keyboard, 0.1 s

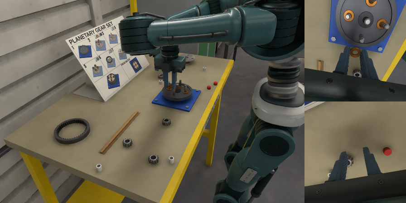R 14 517 1105, -1 100 1, 56 0 83, 33. L 51 468 824, 0 100 0, 90 0 -43, 22. Base. Camera 563, -2 55 83, 100 4 0

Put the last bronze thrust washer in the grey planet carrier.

L> d4 f2 w3 x10
